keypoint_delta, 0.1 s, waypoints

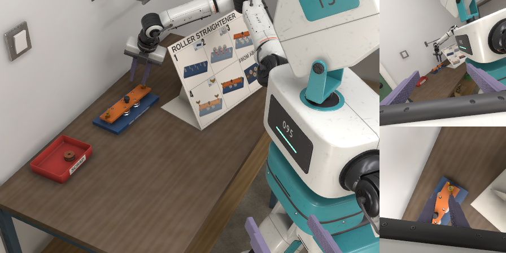R -174 1054 1555, -24 94 25, 95 28 -15, 32. L 186 818 700, -27 7 96, 94 23 25, 128. Base. Camera 1157, 0 63 78, 100 0 0

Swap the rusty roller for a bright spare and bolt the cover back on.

R496491415513506507526487545 L499500500500500500500500500 B500500501
